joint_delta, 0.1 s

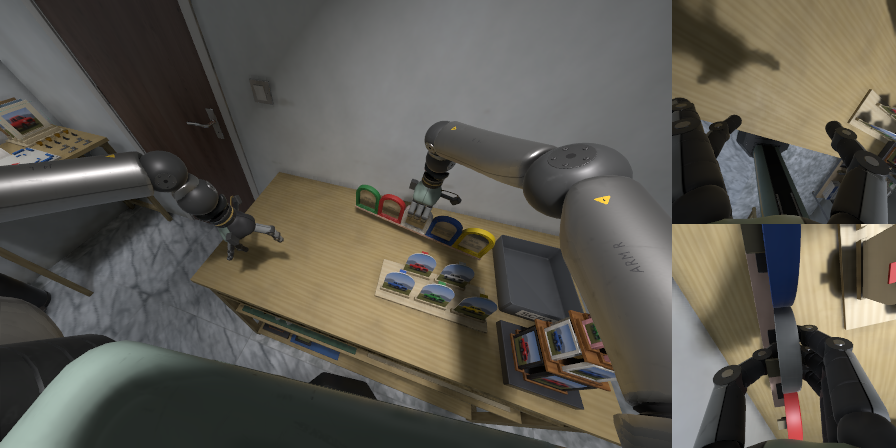R joints 95 6 -126 44 -65 25 -26, 710 -166 164, 6 -3 -100, -94 35 -7, 1, tips 0 -10 142, 23 9 146, 0 9 146, -23 9 146. L joints 111 75 -125 122 -56 0 -118, 464 309 194, 20 -27 -94, 27 -91 32, 99, tips 0 59 145, 23 -99 132, 0 -58 147, -23 -99 132. Torso joints 822. Base. Head 11 50. Camera 134 17 744, 63 12 -77, 19 -98 0

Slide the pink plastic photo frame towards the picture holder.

R548507509520459526485499t500524487i500482491m500483492r500484492 L500501500501500499499501t500501500i500497497m500500500r500497497 B500500500
